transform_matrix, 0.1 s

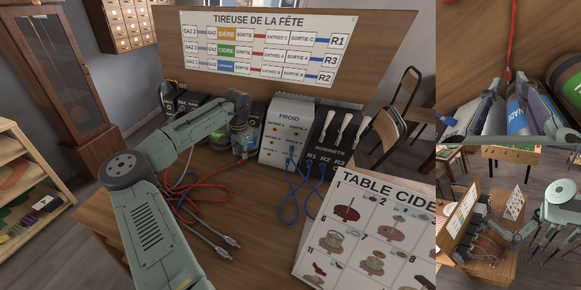R 797 163 63, 21 -8 -98, 53 85 5, 30. Base. Camera 235 33 560, 72 30 -63, 38 -92 0
matrix: -0.821 0.532 0.206 0.797 0.529 0.845 -0.076 0.163 -0.215 0.047 -0.976 0.063; gripper: 0.030
base: 0.000 0.000 0.000

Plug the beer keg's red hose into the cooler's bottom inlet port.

matrix: -0.821 0.532 0.206 0.797 0.528 0.846 -0.075 0.163 -0.215 0.047 -0.976 0.058
